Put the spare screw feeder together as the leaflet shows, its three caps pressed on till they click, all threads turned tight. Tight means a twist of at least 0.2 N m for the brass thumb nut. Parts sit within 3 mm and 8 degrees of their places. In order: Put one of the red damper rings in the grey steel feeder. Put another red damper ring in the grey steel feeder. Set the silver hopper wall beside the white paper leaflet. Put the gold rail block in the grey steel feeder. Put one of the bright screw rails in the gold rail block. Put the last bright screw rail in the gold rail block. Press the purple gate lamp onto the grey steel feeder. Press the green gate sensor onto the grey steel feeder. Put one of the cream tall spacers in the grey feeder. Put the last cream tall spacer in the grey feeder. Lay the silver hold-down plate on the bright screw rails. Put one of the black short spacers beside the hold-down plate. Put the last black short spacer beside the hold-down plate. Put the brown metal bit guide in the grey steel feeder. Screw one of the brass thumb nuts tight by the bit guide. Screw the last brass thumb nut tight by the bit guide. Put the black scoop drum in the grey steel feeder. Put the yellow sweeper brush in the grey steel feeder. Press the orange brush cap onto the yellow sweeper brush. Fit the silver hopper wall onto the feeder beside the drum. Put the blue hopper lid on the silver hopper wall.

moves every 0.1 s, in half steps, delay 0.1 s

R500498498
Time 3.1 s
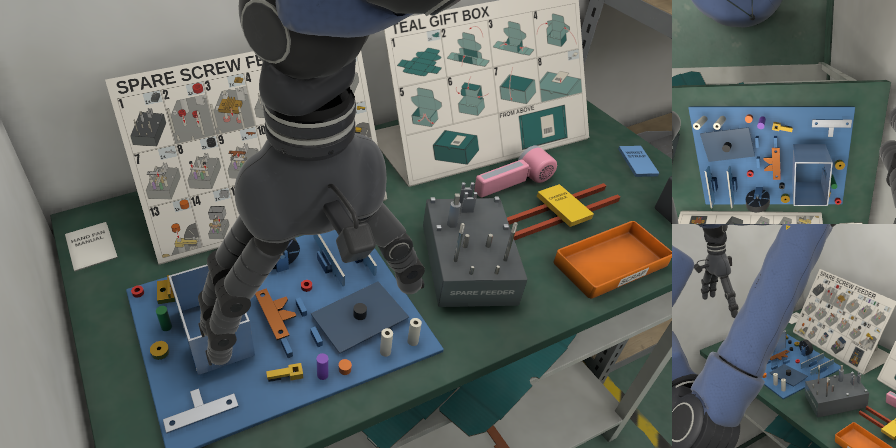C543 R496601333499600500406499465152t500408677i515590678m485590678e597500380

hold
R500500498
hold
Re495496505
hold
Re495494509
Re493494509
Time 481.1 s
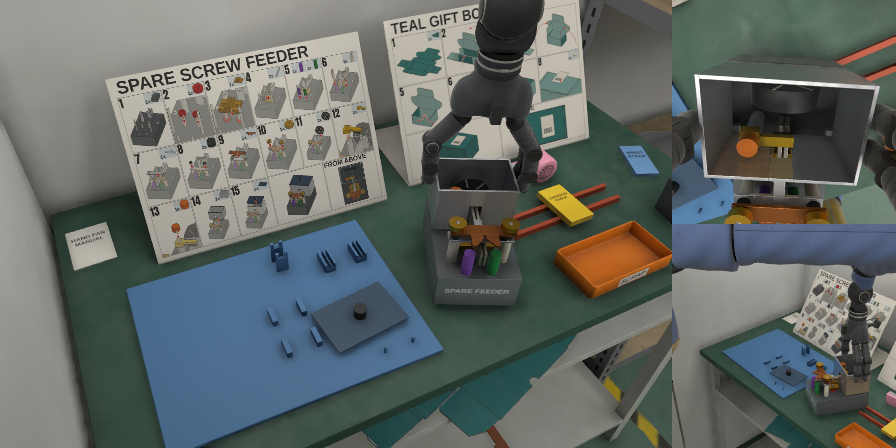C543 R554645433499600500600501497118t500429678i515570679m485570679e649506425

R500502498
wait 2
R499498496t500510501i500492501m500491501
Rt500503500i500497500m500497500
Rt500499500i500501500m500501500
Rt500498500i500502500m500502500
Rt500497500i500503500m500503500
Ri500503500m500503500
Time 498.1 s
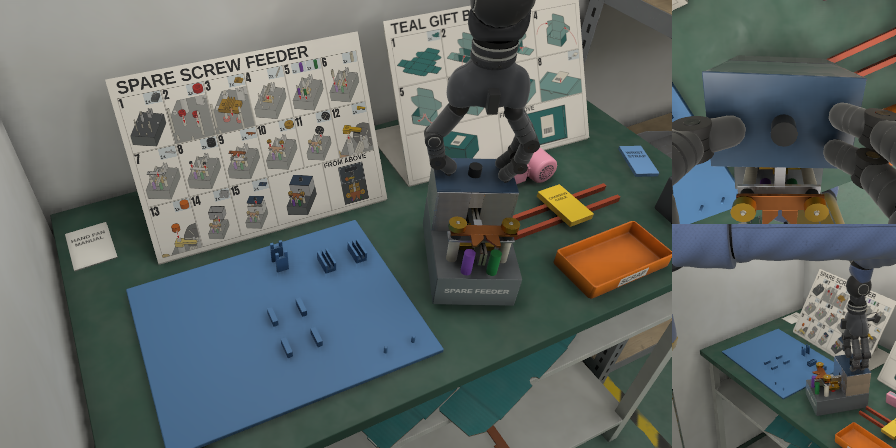C543 R554640433503600500600497496061t500460672i515543676m485545676e646504425

Rt500482504i500503501
Ri500503501
Rt500478503i500503501
Rt500476503i500504501
Rt500474504
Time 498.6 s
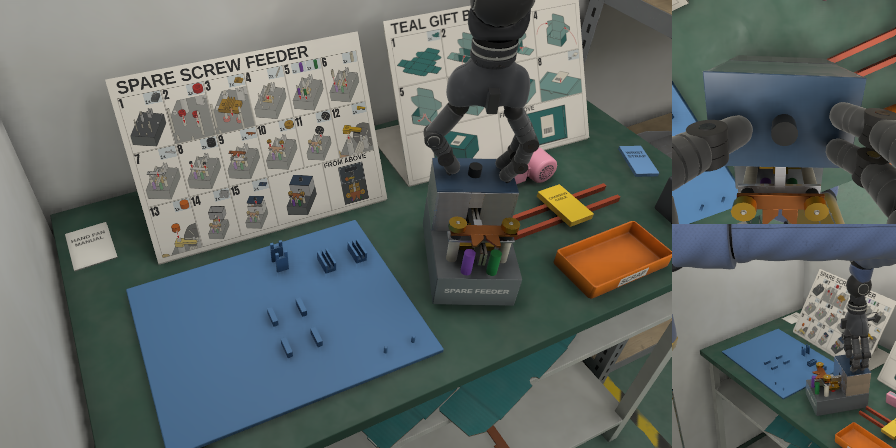C543 R554640433504600500600496496058t500464672i515544676m485545676e645504426

Rt500473504i500505501m500501500
R499526496t500472505
R499518496t500471505m500501501
R499506496t500471505i500505501
R497488496t500472504i500501500
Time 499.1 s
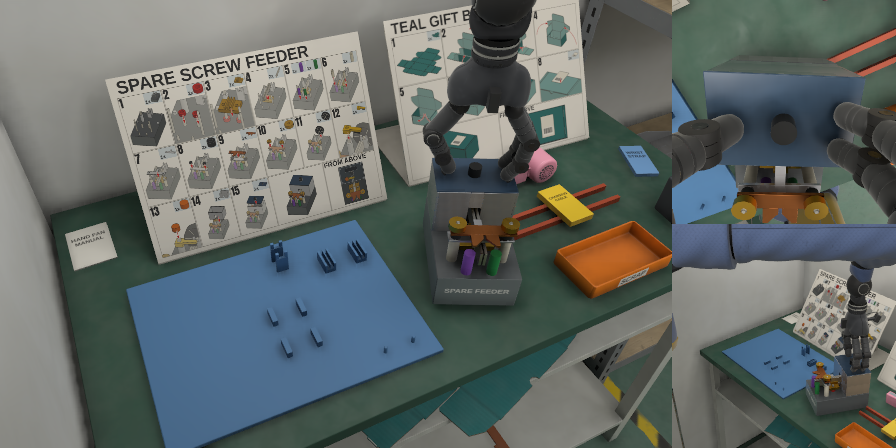C543 R554639433503600500600497496077t500448676i515548677m485546677e646504425

R497470496i500498500m500499500
R497442494t500508500
R503424490t500519498e510466497
R506414481t500519498
R507412475i500499499
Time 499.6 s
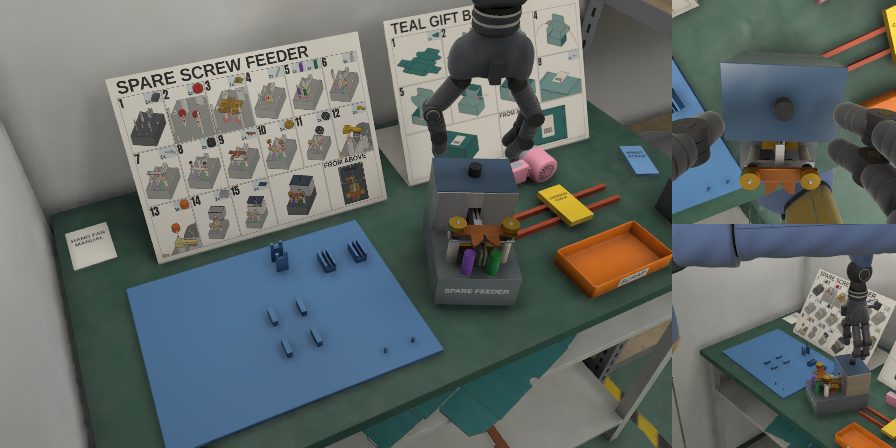C543 R554624432505600499600495496075t500449676i515547677m485546677e649497424

R505424465
R505438459e511476494
R504452457e507468495
R504464457e505466495
R505474463e501476496
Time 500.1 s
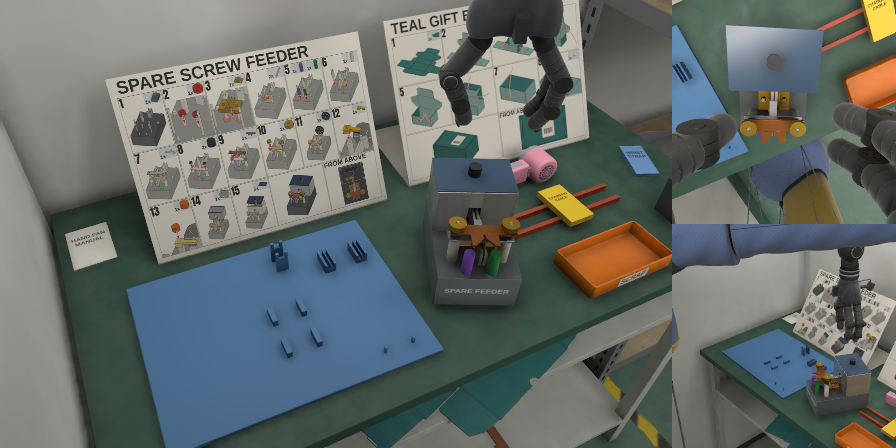C543 R555609421505600499600495496071t500453675i515546676m485546677e652489423

R504482473e506492497
R502490484
hold
hold
hold
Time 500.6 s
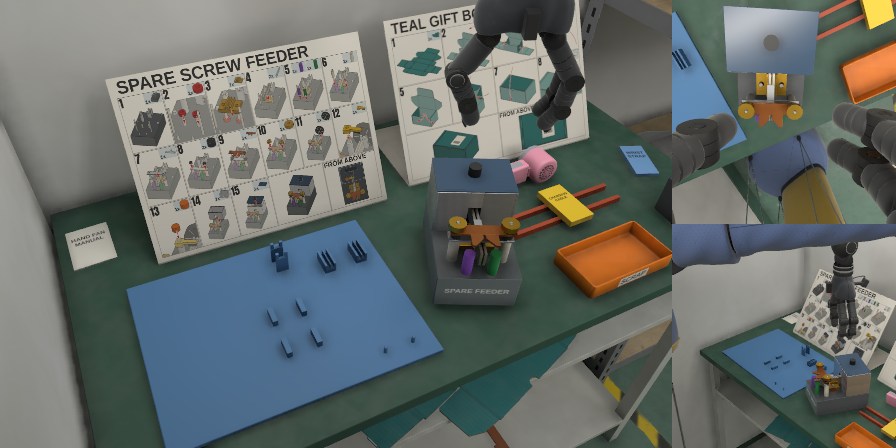C543 R556607418506600499600494496071t500453675i515546676m485546677e652487422

hold
hold
hold
hold
hold
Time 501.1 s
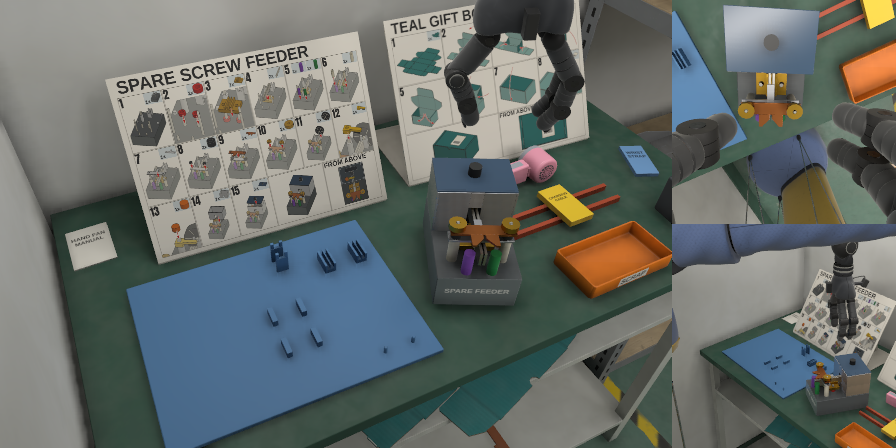C543 R556607418506600499600494496071t500453675i515546676m485546677e652487422

hold
hold
hold
hold
hold
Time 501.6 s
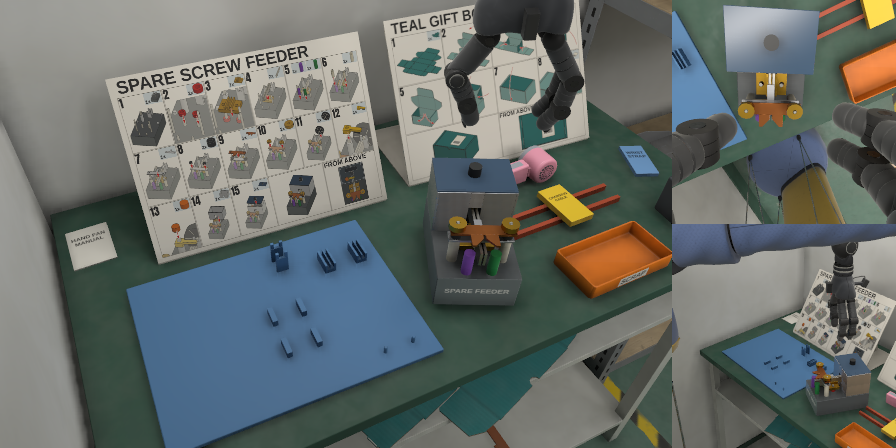C543 R556607418506600499600494496071t500453675i515546676m485546677e652487422

done
